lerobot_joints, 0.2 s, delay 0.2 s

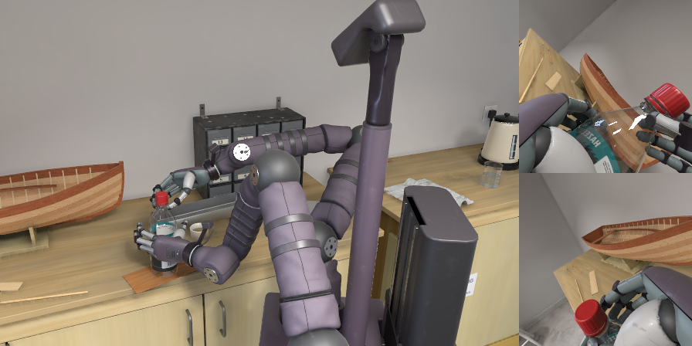R joints -48 -46 -52 137 -29 19 43, 461 -297 215, 31 80 -50, 93 -36 0, 30, tips 17 34 139, 24 74 145, 4 84 140, -13 84 136, -27 87 120. L joints -74 58 -15 112 39 -65 73, 483 -317 141, 40 -91 -2, -91 -40 -5, 112, tips 15 21 139, 21 -106 141, 4 -105 140, -12 -106 136, -28 -108 120. Torso joints 488. Camera 115 851 806, 8 -92 -39, -100 -9 1
{"right_j1.pos": -48.3, "right_j2.pos": -45.6, "right_j3.pos": -51.7, "right_j4.pos": 137.4, "right_j5.pos": -28.9, "right_j6.pos": 19.2, "right_j7.pos": 42.5, "right_grip.pos": 26, "right_thumb_x.pos": 17.0, "right_thumb_y.pos": 33.8, "right_thumb_z.pos": 139.3, "right_index_x.pos": 24.4, "right_index_y.pos": 74.3, "right_index_z.pos": 144.8, "right_middle_x.pos": 3.7, "right_middle_y.pos": 83.6, "right_middle_z.pos": 140.3, "right_ring_x.pos": -12.5, "right_ring_y.pos": 83.9, "right_ring_z.pos": 136.3, "right_little_x.pos": -27.2, "right_little_y.pos": 87.2, "right_little_z.pos": 120.3, "left_j1.pos": -74.4, "left_j2.pos": 57.9, "left_j3.pos": -14.8, "left_j4.pos": 112.5, "left_j5.pos": 38.6, "left_j6.pos": -65.4, "left_j7.pos": 73.0, "left_grip.pos": 98, "left_thumb_x.pos": 15.0, "left_thumb_y.pos": 21.4, "left_thumb_z.pos": 138.5, "left_index_x.pos": 20.8, "left_index_y.pos": -105.7, "left_index_z.pos": 140.6, "left_middle_x.pos": 4.2, "left_middle_y.pos": -105.0, "left_middle_z.pos": 140.4, "left_ring_x.pos": -12.3, "left_ring_y.pos": -106.3, "left_ring_z.pos": 136.4, "left_little_x.pos": -27.9, "left_little_y.pos": -108.2, "left_little_z.pos": 119.6, "t1.pos": 488.4}

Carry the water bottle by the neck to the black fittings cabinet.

{"right_j1.pos": -48.0, "right_j2.pos": -45.6, "right_j3.pos": -50.3, "right_j4.pos": 136.7, "right_j5.pos": -28.5, "right_j6.pos": 20.2, "right_j7.pos": 43.1, "right_grip.pos": 13, "right_thumb_x.pos": 17.8, "right_thumb_y.pos": 37.9, "right_thumb_z.pos": 138.4, "right_index_x.pos": 23.8, "right_index_y.pos": 69.9, "right_index_z.pos": 144.2, "right_middle_x.pos": 3.6, "right_middle_y.pos": 83.3, "right_middle_z.pos": 140.2, "right_ring_x.pos": -12.5, "right_ring_y.pos": 84.1, "right_ring_z.pos": 136.3, "right_little_x.pos": -27.2, "right_little_y.pos": 86.5, "right_little_z.pos": 120.8, "left_j1.pos": -74.6, "left_j2.pos": 57.2, "left_j3.pos": -14.9, "left_j4.pos": 114.6, "left_j5.pos": 38.2, "left_j6.pos": -66.5, "left_j7.pos": 74.0, "left_grip.pos": 98, "left_thumb_x.pos": 15.0, "left_thumb_y.pos": 22.2, "left_thumb_z.pos": 138.4, "left_index_x.pos": 20.8, "left_index_y.pos": -106.2, "left_index_z.pos": 140.3, "left_middle_x.pos": 4.3, "left_middle_y.pos": -104.9, "left_middle_z.pos": 140.4, "left_ring_x.pos": -12.2, "left_ring_y.pos": -106.6, "left_ring_z.pos": 136.3, "left_little_x.pos": -28.1, "left_little_y.pos": -107.9, "left_little_z.pos": 119.7, "t1.pos": 488.8}
